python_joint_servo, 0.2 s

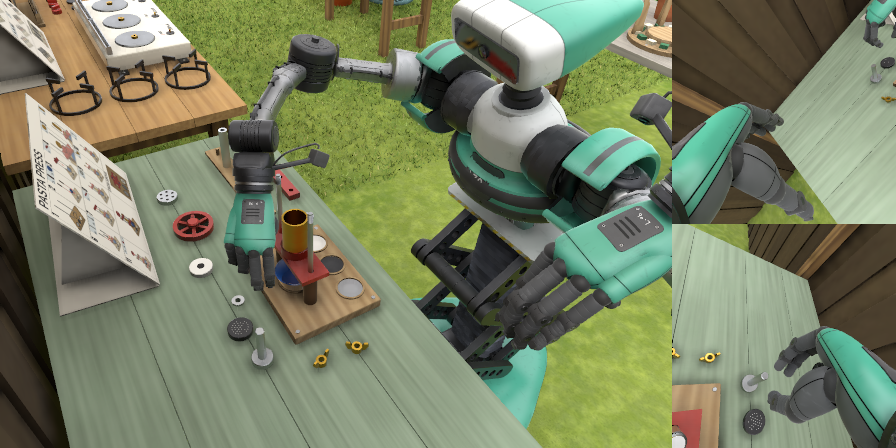R joints 117 26 -94 77 108 -58 -10, 615 8 954, -1 0 -100, 51 86 -1, 25, tips 15 27 124, 23 67 125, 6 67 125, -10 40 65, -21 39 59. L joints 105 66 -29 90 86 -115 4, 459 398 1185, 0 0 -100, -95 30 0, 96, tips 15 12 123, 21 -106 124, 4 -106 125, -13 -107 122, -28 -104 102. Torso joints 155. Base. Camera 836 561 1592, -40 -63 -67, -86 51 3
right.servo_j([2.042, 0.462, -1.648, 1.350, 1.876, -1.007, -0.181])
right.gripper.move(0.025)
right.move_thumb(0.015, 0.027, 0.124)
right.move_index(0.023, 0.067, 0.125)
right.move_middle(0.006, 0.067, 0.125)
right.move_ring(-0.010, 0.040, 0.065)
right.move_little(-0.021, 0.039, 0.059)
left.servo_j([1.828, 1.146, -0.498, 1.570, 1.498, -2.011, 0.067])
left.gripper.move(0.096)
left.move_thumb(0.015, 0.012, 0.123)
left.move_index(0.021, -0.106, 0.124)
left.move_middle(0.004, -0.106, 0.125)
left.move_ring(-0.013, -0.107, 0.122)
left.move_little(-0.028, -0.104, 0.102)
torso.move(0.155)
base.move(0.000, 0.000, 0.000)

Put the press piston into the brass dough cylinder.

right.servo_j([1.947, 0.355, -1.655, 1.211, 1.840, -0.945, -0.236])
right.gripper.move(0.029)
right.move_thumb(0.015, 0.025, 0.125)
right.move_index(0.024, 0.069, 0.125)
right.move_middle(0.006, 0.069, 0.124)
right.move_ring(-0.010, 0.040, 0.066)
left.servo_j([1.828, 1.146, -0.498, 1.571, 1.498, -2.011, 0.068])
